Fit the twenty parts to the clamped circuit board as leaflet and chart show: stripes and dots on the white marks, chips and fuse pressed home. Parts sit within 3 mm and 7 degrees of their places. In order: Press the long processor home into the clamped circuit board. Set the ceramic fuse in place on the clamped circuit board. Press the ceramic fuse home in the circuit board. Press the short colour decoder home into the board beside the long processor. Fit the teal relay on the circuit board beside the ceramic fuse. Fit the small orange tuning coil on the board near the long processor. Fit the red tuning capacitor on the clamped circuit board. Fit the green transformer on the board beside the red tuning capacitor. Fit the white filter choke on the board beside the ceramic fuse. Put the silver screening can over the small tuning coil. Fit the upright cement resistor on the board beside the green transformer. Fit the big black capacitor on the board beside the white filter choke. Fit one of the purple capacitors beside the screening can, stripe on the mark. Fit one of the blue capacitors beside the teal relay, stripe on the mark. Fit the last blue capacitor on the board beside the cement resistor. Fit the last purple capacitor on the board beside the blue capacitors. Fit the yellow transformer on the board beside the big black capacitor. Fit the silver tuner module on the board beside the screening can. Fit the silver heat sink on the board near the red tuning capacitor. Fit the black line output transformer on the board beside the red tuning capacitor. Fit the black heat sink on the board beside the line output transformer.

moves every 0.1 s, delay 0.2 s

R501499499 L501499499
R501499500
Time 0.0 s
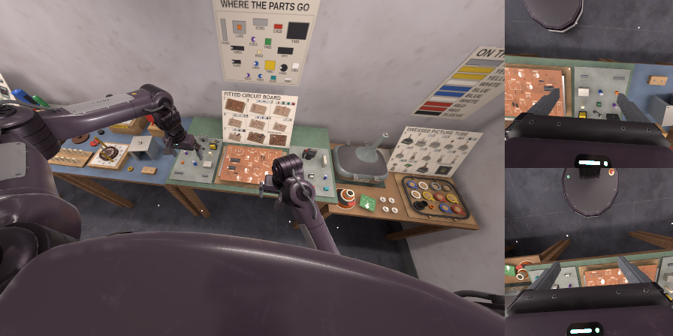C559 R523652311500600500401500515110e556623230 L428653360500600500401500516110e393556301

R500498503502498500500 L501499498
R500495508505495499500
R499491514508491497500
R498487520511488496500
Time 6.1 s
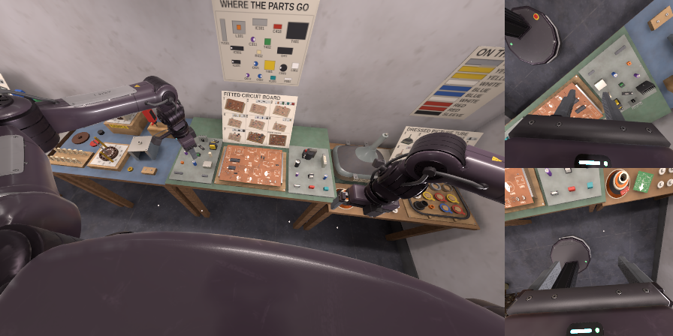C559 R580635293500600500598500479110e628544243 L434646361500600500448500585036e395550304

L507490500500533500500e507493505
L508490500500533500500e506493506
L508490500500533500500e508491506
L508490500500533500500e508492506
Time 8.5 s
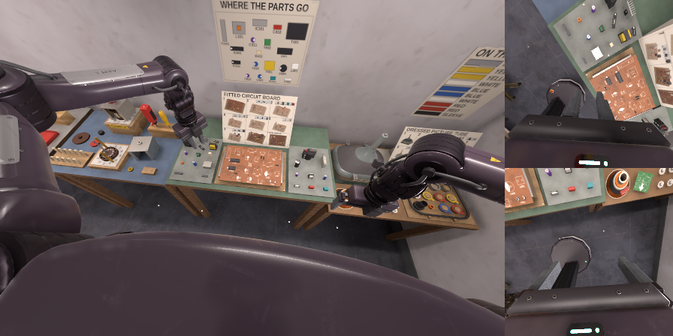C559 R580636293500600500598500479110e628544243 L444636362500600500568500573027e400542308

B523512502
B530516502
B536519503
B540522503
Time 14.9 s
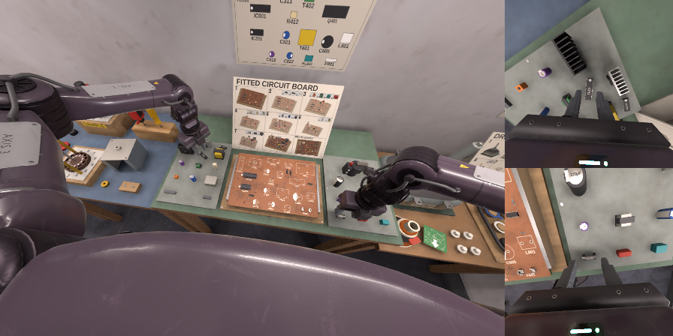C559 R579647293500600500598500479046e627547247 L443649363500600500568500573027e402548309

hold
hold
L500503499
L499506499500501500500
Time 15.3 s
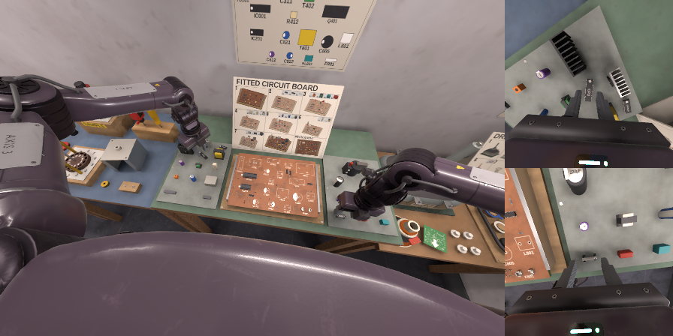C559 R580648293500600500598500479046e627547247 L443650363500600500568500573027e402548310

L499508499
L500509500
L500508499
L500505499
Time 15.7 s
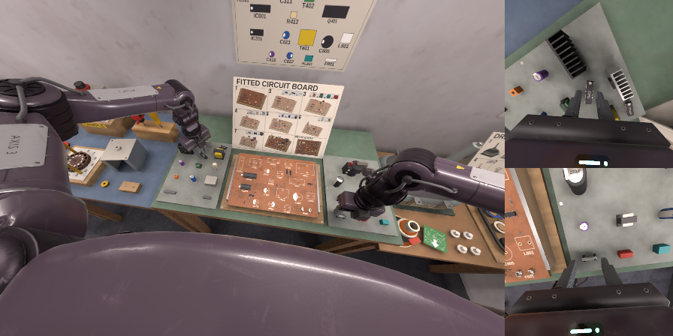C559 R580648293500600500598500479046e627547247 L443653363500600500569500572027e403550310

L500502499
L500501499
hold
hold
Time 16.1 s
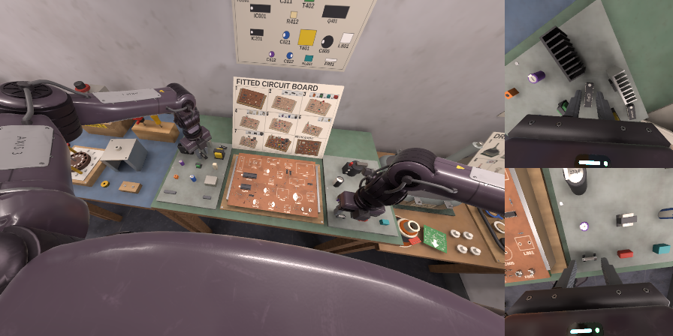C559 R580648293500600500598500479046e627547247 L443655363500600500569500572027e404551310

hold
L499499499500500500479
hold
hold
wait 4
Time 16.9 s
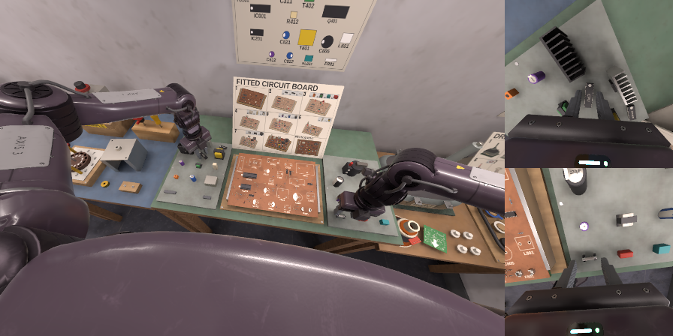C559 R580648293500600500598500479046e627547247 L443655363500600500569500572020e404551310

hold
L500498499
L500494499
L501487498
L504481496500499500500
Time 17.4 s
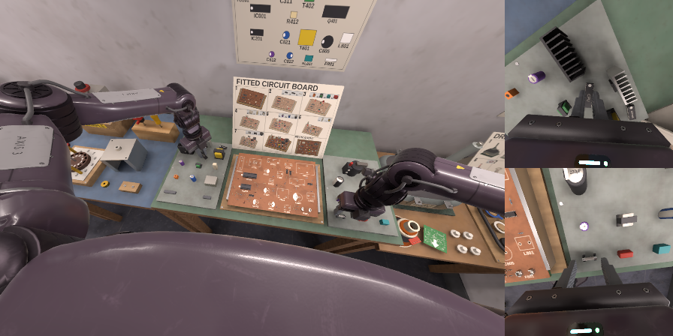C559 R580648293500600500598500479046e627547247 L443654363500600500569500572013e404551310

L512477492500496500500
L523476486500492500500e503490502
L534478481500489500500e507491505
L540484476500487500500e511495507
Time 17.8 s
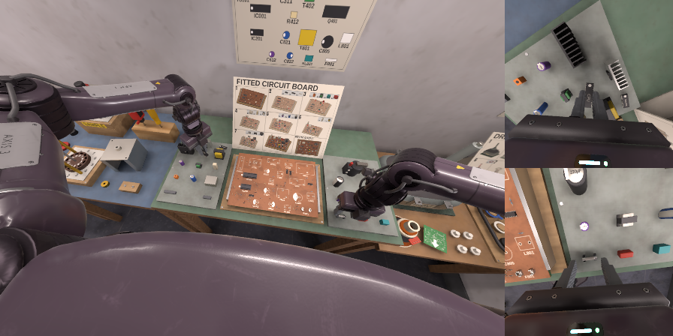C559 R580648293500600500598500479046e628547247 L449645360500600500564500577013e402547310

L543490474500486500500e517492510
L544494475500486500500e521494512
L544498475499485500500e524500513
L543502474499485499500e529497513
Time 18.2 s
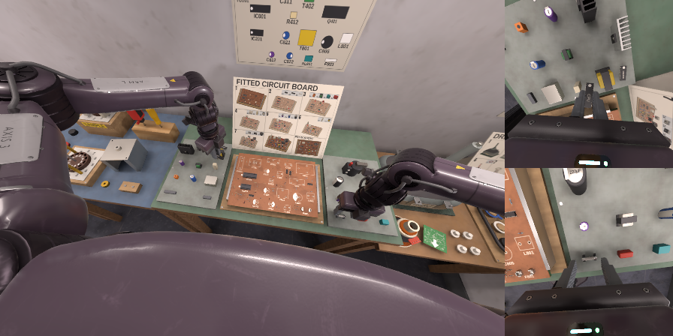C559 R579648294500600500598500479046e627547247 L465640351500600501549500587013e406545312

L542504475500486499500e530499512
L541505476500486500500e531507511
Re499501502 L537507478500487500500e528511510
L530506483500490500500e524509508
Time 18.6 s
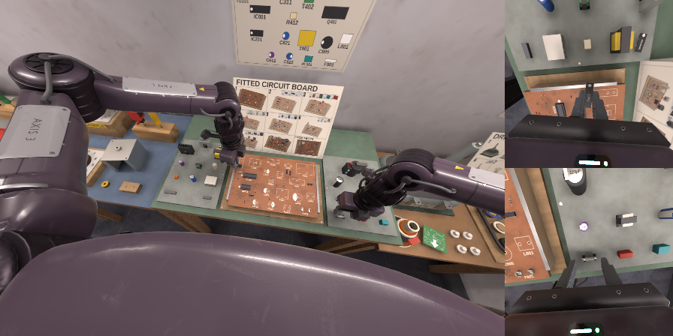C559 R579648293500600500598500479046e627546248 L484641340500600500529500596013e418543317

L520507488500493499500e517506505
L509507493e509505502
L502504497500499500500e505504502
hold
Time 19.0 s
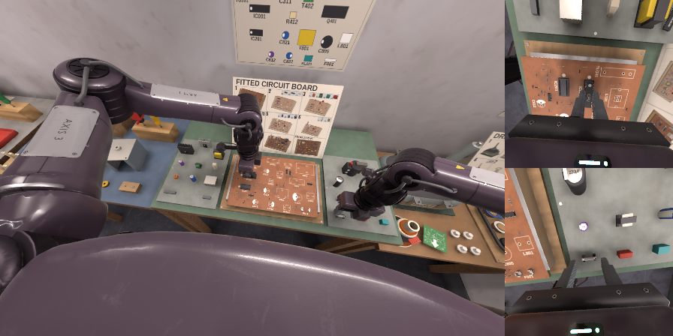C559 R579648293500600500598500479046e627547248 L496645333500600500516500599013e428547320

L499500499
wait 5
L498499500
hold
hold
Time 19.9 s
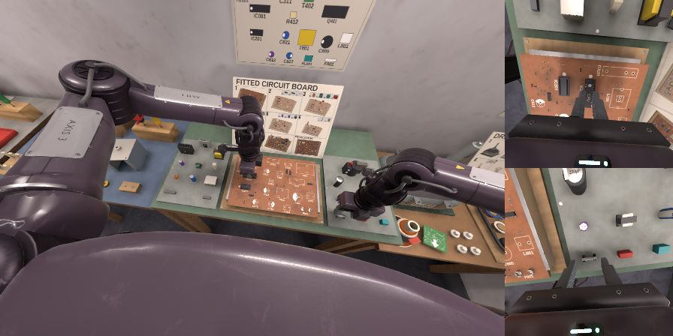C559 R579648293500600500598500479046e627547248 L496645333500600500516500599013e429548321

hold
L499500499500500499500
L498501500
L498502500
L499502499
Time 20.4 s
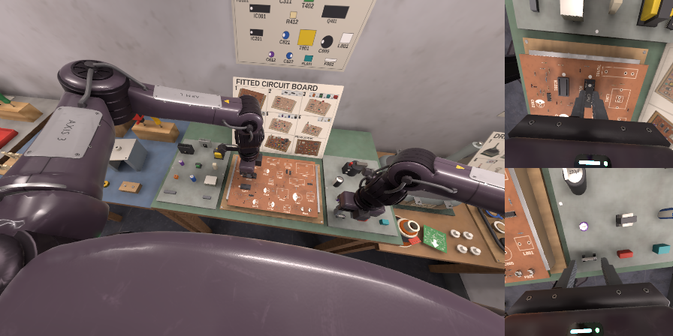C559 R579648293500600500598500479046e627547248 L496645333500600500516500599013e429548320

L499503499
L499503499
L499502499
L499503499
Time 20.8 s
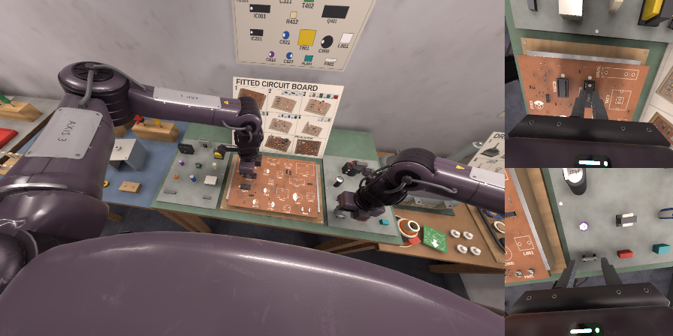C559 R579648293500600500598500479046e627547248 L496647334501600500516500599013e429549321

hold
hold
R499501499 L499504499
R499502499500499500500 L499508499
R500502500500498500500 L499511499
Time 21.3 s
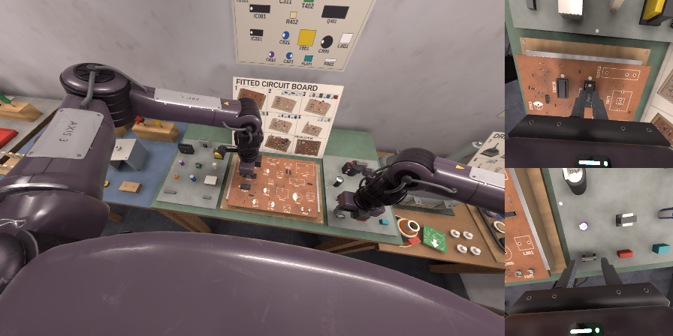C559 R579648294500600500598500479046e627547248 L496647334501600500516500599013e429549321

R500503500500498500500 L499513499
R499504500500498500500 L499514500
R499505500500497500500 L498515500
R500505501500497500500
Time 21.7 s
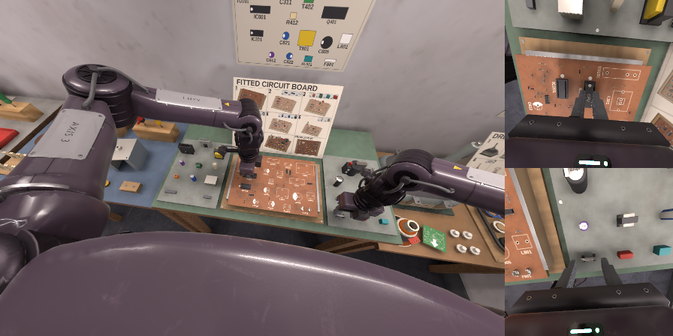C558 R580650294500600500598500482046e627547250 L496648335501600500516500599013e430550322

R500504501500498500500
R500504501500498500500 L498511500
R499504501 L498508500
R499503500500499500500 L498504500
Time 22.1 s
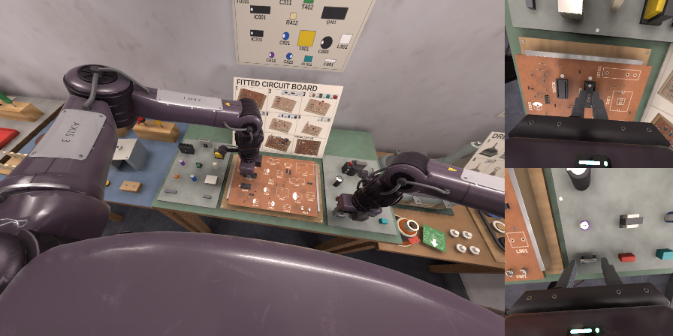C558 R580652294500600500599500485046e627548250 L496648335501600500516500599013e429550322

R499501499 L499501500
R499500499 L499500500
R499500499 L499499500
hold
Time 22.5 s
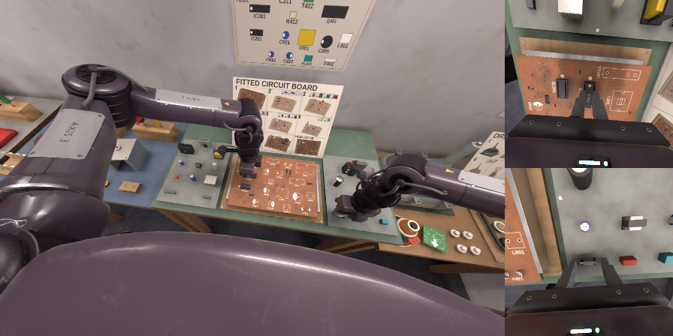C559 R580653294500600500599500487046e627548249 L496647334500600500516500599013e429550321

hold
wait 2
R498499500
hold
hold
